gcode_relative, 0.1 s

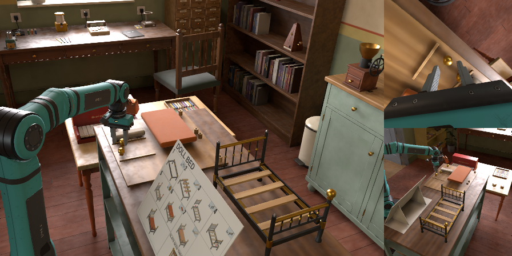R 503 372 79, 0 0 -100, -66 75 0, 41. Base. Camera 13 -867 889, 49 72 -49, 83 -55 3

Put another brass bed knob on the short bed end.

G91 G1 X-0.1 Y0.3 Z-0.5
